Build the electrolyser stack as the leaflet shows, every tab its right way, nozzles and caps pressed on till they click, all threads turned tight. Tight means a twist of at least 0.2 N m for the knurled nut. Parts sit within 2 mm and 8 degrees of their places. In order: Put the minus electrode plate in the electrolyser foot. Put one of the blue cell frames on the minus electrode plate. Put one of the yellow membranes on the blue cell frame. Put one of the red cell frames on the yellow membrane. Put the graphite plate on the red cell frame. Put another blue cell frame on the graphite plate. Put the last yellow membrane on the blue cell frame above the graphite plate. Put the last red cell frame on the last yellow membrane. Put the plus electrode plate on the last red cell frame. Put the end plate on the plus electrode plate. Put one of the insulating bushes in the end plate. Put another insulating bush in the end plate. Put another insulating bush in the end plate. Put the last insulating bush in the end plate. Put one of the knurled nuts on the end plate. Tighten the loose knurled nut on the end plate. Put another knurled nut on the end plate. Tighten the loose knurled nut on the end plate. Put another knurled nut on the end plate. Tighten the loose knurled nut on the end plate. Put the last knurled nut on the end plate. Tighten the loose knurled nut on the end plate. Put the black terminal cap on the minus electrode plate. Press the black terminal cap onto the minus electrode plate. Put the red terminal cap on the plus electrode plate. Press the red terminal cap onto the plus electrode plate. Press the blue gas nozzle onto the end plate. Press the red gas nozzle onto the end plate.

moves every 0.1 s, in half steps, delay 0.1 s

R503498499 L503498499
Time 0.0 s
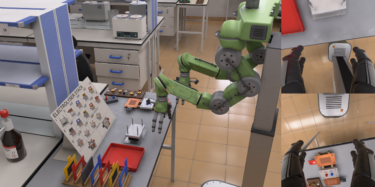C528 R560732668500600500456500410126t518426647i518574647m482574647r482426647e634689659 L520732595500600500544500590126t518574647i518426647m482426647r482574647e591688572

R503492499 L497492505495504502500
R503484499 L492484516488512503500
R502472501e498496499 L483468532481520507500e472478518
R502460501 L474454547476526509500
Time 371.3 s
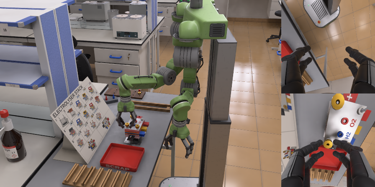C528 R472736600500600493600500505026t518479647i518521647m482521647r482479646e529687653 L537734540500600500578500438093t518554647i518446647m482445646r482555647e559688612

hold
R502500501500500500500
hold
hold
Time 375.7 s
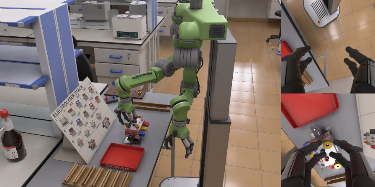C528 R472736605503600506409500541027t518478647i518521646m482514644r482485644e529674652 L537734540500600500578500438093t518554647i518446647m482445646r482555647e559688612

R494500504500382500500t500501500m500506502r500495502
R493500501500382500500m500504501r500497501
R492500498500384500500
R493498497500384500500
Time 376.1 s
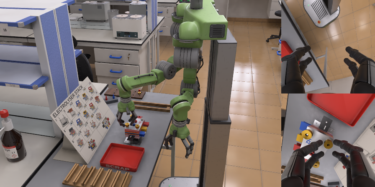C528 R470736606497600506409500458026t518479647i518521646m482520646r482480646e530678652 L537734540500600500578500438093t518554647i518446647m482445646r482555647e559688612

R494498495500382500500r500499500
R496500494500382500500
R499500493500382500500
R501498494500382500500
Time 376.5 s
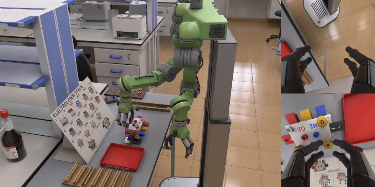C528 R469736604494600503463500407026t518479647i518521646m482520646r482479646e531681653 L537734540500600500578500438093t518554647i518446647m482445646r482555647e559688612

R502498492499384502500
R503500493499384502500
R505500494502382501500
R507498494502382501500
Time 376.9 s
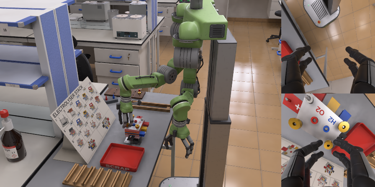C528 R469736602494600496556500417026t518479647i518521646m482521646r482479646e531686654 L537734540500600500578500438093t518554647i518446647m482445646r482555647e559688612

R508498493500382500500
R508498493500382500500
R511498490500382500500
R514500489500392500500
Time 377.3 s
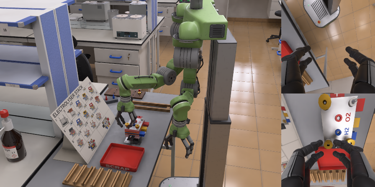C528 R471736600498600493598500478026t518479647i518521646m482521646r482479646e530687654 L537734540500600500578500438093t518554647i518446647m482445646r482555647e559688612

R510498492500432500500
R506498496500474500500
hold
hold
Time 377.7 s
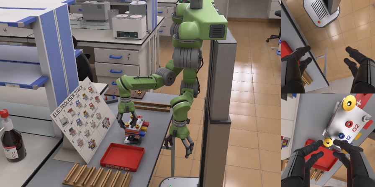C528 R472736599501600493598500520026t518479647i518521646m482521646r482479646e529688652 L537734540500600500578500438093t518554647i518446647m482445646r482555647e559688612

R501500503500504500500t500503500i500498500m500498500r500502500
R499500502500508500500t500505500i500496500m500496500r500505500
R497500501500516500500t500505500
R497500501500530500500t500500499i500496500m500496500r500505500
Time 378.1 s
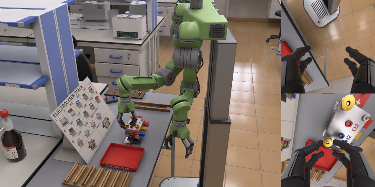C528 R472736599501600493599500516022t518481647i518520646m482518646r482482646e529688652 L537734540500600500578500438093t518554647i518446647m482445646r482555647e559688612

R492500503500566500500t500502499i500499500m500498500r500501500
R489500506500600500500t500511496i500487495m500488495r500512495
R486498507499616502500t500520492i500475489m500477489r500523489
R487498509499618502500t500526488i500466482m500470483r500531482
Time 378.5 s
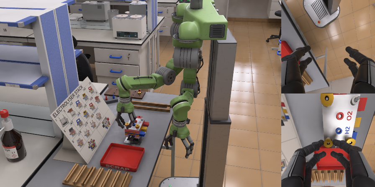C528 R469736600497600494588500452019t518484646i518519646m482507642r482494643e529686653 L537734540500600500578500438093t518554647i518446647m482445646r482555647e559688612

R489498510500620500500t501523489i500467483m500479489r500521488
R490496513500620500500t501521490i500469485m500482491r500518490
R493496515499620502500t500519491i500471486m500484492r500516492
R495498515499620502500t499518492i500472488m500486493r500514493
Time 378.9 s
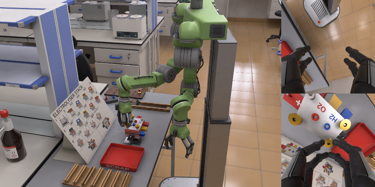C528 R467736603493600499519500402017t519485646i518519646m482505642r482495642e530683653 L538734540500600500578500438093t518554647i518446647m482445646r482555647e559688612

R499496517500620500500t499517493i500474489m500487494r500513494
R502496519500620500500t500516493i500475489m500488494r500512494
R505498518500620500500i500476489m500489494
R509498515500620500500t500515494i500477490m500490495r500511495
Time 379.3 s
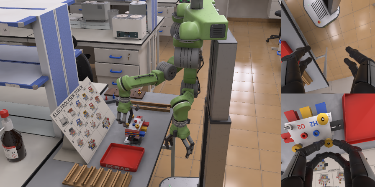C528 R469736606495600504436500423018t519485646i518519646m482505642r482494643e530678653 L538734540500600500578500438093t518554647i518446647m482445646r482555647e559688612

R511498514500620500500i500478491m500491496r500510495
R512498512500622500500t499515494
R514498509500622500500t499514494m500492496r500509495
R515498505502620501500i501479492r500509496
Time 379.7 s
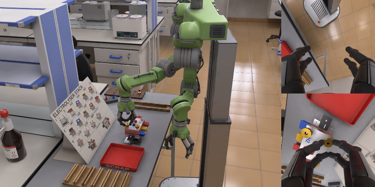C528 R471736607499600506401500490018t519484647i518518646m482506643r482494643e530674653 L538734540500600500578500438093t518554647i518446647m482445646r482555647e559688612

R516498503502620501500i501480492m500493496r500508496
R516498499500620500500t500514494i501481492
R515498496500620500500i501481492
R513498495500616500500
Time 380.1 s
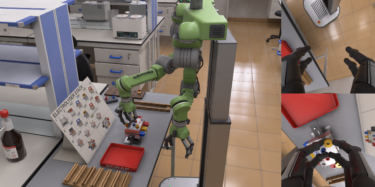C528 R474736605505600504437500578018t518483647i518518646m482506642r482494643e530667653 L537734540500600500578500438093t518554647i518446647m482445646r482555647e559688612

R509498495500588500500
R507498499500560500500
R505498498500546500500t500516494i501480492m500491496r500509496
R505498498500542500500
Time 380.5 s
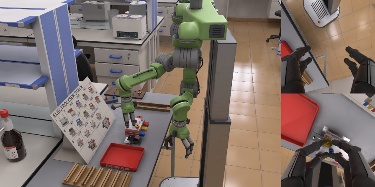C528 R475736604506600501480500598018t518483647i518517646m482506642r482494643e530665653 L537734540500600500578500438093t518554647i518446647m482445646r482555647e559688612

R505498498500540500500
R505498498500534500500
R506498501500520500500i501481492
Ri501482492m500492497r500508496
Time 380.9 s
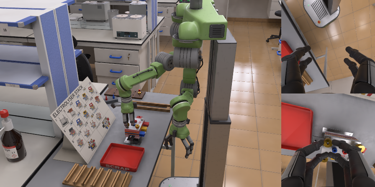C528 R475736603507600499508500600018t519483647i518517646m482506642r482495643e530664653 L537734540500600500578500438093t518554647i518446647m482445646r482555647e559688612

hold
Rt500515494i501482493
R505498504500496500500t500509497i501489496m500495498r500505498
R502498505500492500500t500502500i500498500m500499500r500501500
R500498504500484500500t500499500i500501500m500501500r500499500
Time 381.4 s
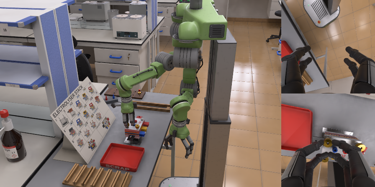C528 R475736603507600499508500600019t519483647i518517646m482506643r482494643e530664653 L537734540500600500578500438093t518554647i518446647m482445646r482555647e559688612

R497498505500470500500t500499500i500502500m500502500r500499500
R494500508500450500500t500498499i500502499m500502499r500498499
R492500507500418500500i500503500m500503500r500498500
R492500507500392500500t500497499m500503500r500497500
